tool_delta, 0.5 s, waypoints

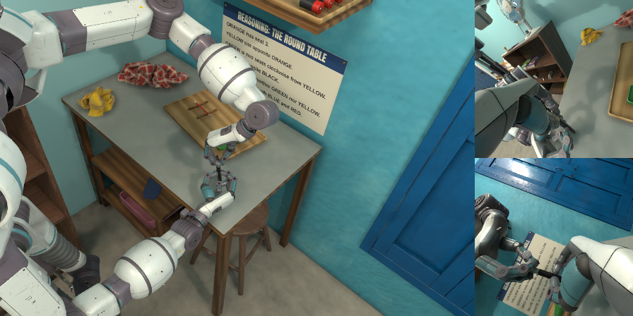R 19 1006 897, -6 -24 97, 100 -2 6, 0, tips 25 42 134, 27 68 136, 8 56 79. L 17 940 888, 0 100 -3, 100 0 -1, 0, tips 21 -52 153, 34 -76 154, 9 -63 153. Base. Camera 1110, 6 72 69, 100 -8 0

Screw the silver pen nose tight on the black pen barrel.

R501501500500500500500t502511494i502489493m500500500 L499500500501503549500t503492497i499505498m500501500 B500500500
